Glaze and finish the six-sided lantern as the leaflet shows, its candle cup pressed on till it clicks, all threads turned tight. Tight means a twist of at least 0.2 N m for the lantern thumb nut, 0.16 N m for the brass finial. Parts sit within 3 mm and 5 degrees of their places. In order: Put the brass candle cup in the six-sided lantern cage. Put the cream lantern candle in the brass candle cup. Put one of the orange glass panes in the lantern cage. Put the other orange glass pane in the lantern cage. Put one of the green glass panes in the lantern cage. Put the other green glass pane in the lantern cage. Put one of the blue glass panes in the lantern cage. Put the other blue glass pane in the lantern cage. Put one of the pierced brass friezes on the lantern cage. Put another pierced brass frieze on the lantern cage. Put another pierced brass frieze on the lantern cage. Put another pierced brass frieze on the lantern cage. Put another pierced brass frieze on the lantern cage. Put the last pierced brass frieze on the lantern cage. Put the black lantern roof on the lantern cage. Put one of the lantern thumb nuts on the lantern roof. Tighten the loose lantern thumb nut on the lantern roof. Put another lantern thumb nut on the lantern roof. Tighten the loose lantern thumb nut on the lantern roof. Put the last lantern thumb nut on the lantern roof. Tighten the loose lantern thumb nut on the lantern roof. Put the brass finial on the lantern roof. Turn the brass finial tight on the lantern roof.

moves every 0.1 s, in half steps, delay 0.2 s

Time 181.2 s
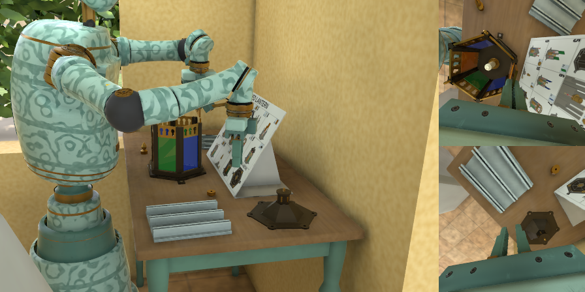C517 R515597528499600500522501598017e454554494 L486584636499599510597499524003e471542701

hold
hold
L500502500
L500506500
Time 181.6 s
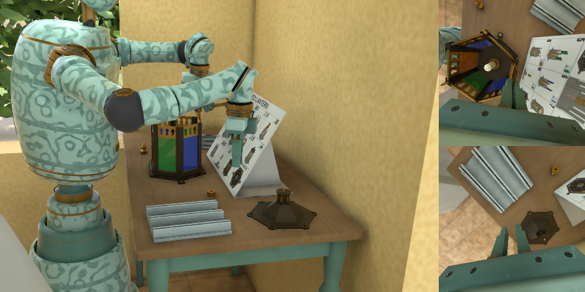C517 R515597528499600500522500598017e454554494 L486585636498599510597500523003e471543701

L498510499
L498510499
L499508497
L500506496
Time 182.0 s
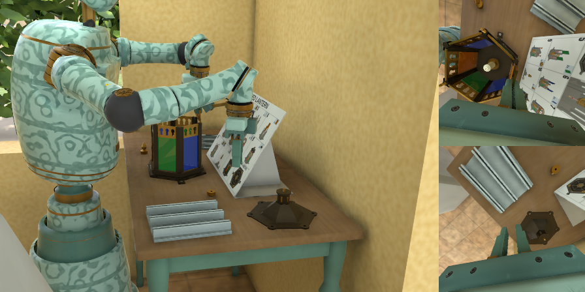C517 R515597528499600500522500598017e454554494 L486587636498599510597500524003e471544701

L499506497496500498500
L500506500492500498500
L499508502490500497500
L497508501492500498500
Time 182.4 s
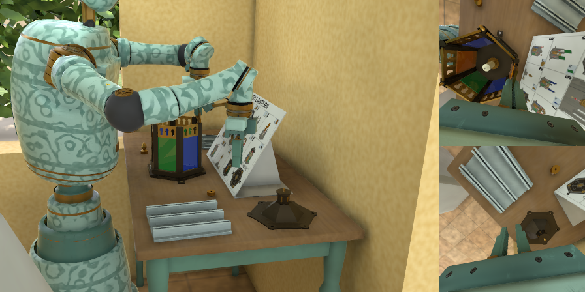C517 R515597528499600500522500598017e454554494 L486588636498600508597500523003e471546701

L497504501
hold
hold
hold
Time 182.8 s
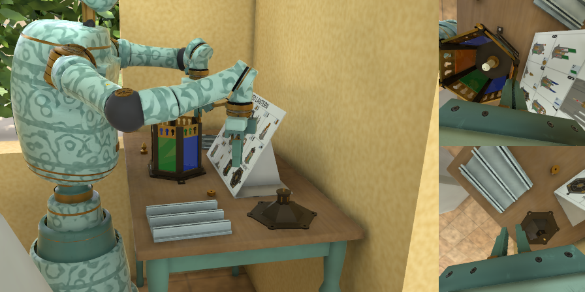C517 R515597528499600500522500598017e454554494 L486590636499600504597500523003e469550703

hold
hold
hold
L497500501
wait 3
L497510501496500500500
L497522501492500498500
L497530501
L497532501497500501500
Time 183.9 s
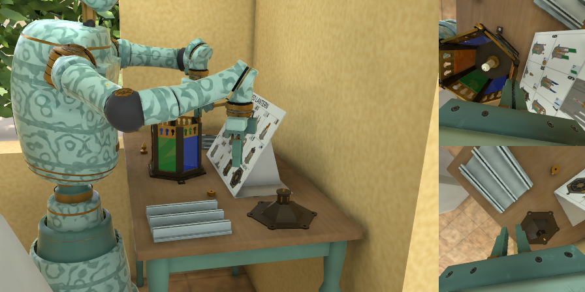C517 R515597528499600500522500598017e454554494 L486591636500600503597499523003e469551704

L497524501
L497516501
hold
hold
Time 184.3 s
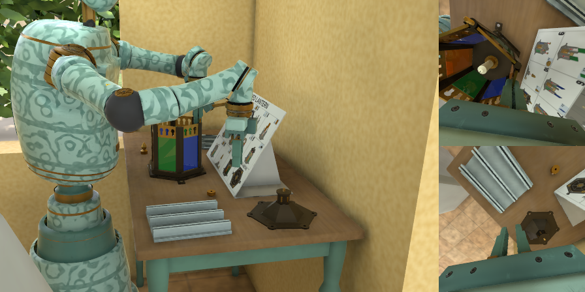C517 R515597528499600500522500598017e454554494 L486597636500600500597500523003e467557705

hold
L498500499500500500514
hold
hold
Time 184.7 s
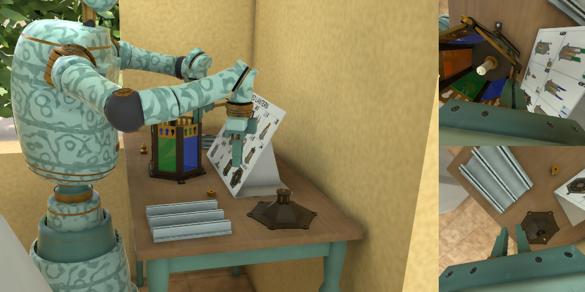C517 R515597528499600500522501598017e454554494 L486598637500600500597500523003e467558705

hold
L500488500
L499472502
L500446504500496500500e505462503
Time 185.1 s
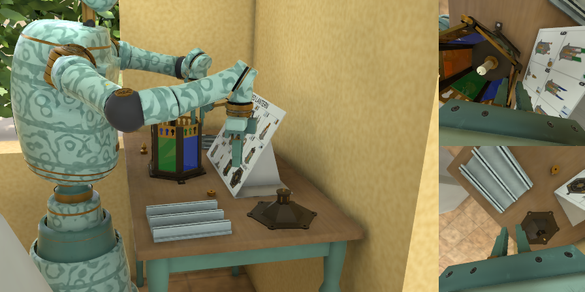C517 R515597528499600500522500598017e454554494 L485598636500600500597500523017e467558705

L504420514500490500500
L513412535500480500500
L524424568500468500500
L532440595500460500500
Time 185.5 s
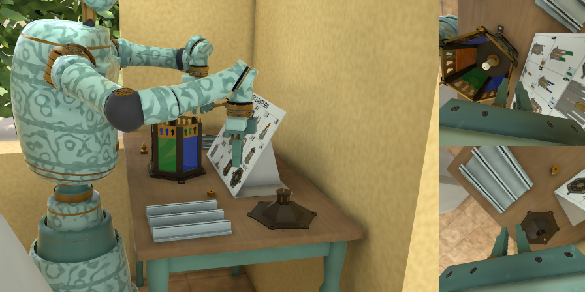C517 R515597528500600500522500598017e454554494 L486585638501600500596499528017e468550706

L535452606502460501500
L537458607502462501500
L537462607500464500500
L538466610500464500500
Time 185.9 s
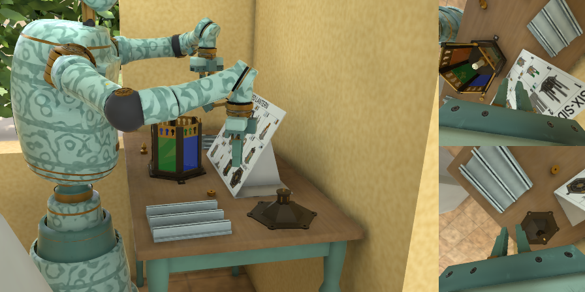C517 R515597528499600500522500598017e454554494 L493573658501600500585500553017e461538719

L537468612502464501500
L535468606502464501500
L534468599503466499500
L527474583503472499500
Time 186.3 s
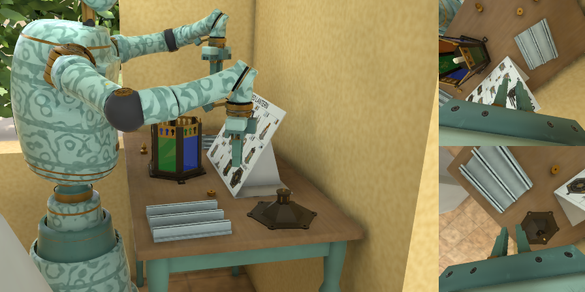C517 R515597528500600500522500598017e454554494 L501566681500600499568501574017e452534729

L520482559503480499500
L511488534
L504496514500496500500
L501498503500498500500
